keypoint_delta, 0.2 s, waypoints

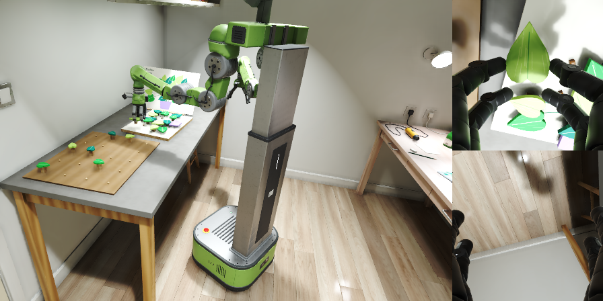R 147 579 1945, 0 100 0, -90 0 43, 126, tips 18 -74 147, 18 74 147, -18 74 147, -18 -74 147. L -432 619 1516, 0 100 -1, -3 1 100, 42, tips 18 29 147, 18 -29 146, -18 -24 146, -18 24 145. Base. Camera 714, 5 45 89, 100 -10 0

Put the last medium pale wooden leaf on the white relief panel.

R500500500501500501500501500 L538501596512499485488500517t500496499i500506499m500500500r500500500 B501500500
